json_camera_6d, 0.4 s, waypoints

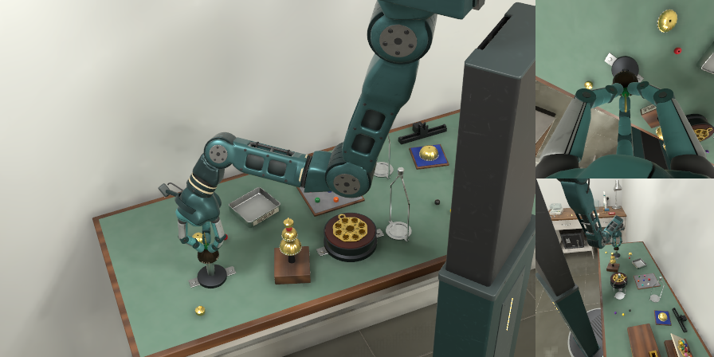R -136 142 1774, 8 76 65, 89 -35 30, 11, tips 0 -12 153, 12 7 153, -13 8 153. Base. Camera 2179, -8 -76 -65
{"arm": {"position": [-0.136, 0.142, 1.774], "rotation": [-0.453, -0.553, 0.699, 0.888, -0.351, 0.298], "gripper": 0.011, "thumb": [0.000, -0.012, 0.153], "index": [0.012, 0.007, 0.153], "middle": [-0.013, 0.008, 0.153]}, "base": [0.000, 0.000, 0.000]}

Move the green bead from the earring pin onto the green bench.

{"arm": {"position": [-0.137, 0.138, 1.771], "rotation": [-0.453, -0.553, 0.699, 0.888, -0.351, 0.298], "gripper": 0.000, "thumb": [0.000, -0.007, 0.151], "index": [0.009, 0.005, 0.150], "middle": [-0.008, 0.004, 0.150]}, "base": [0.000, 0.000, 0.000]}
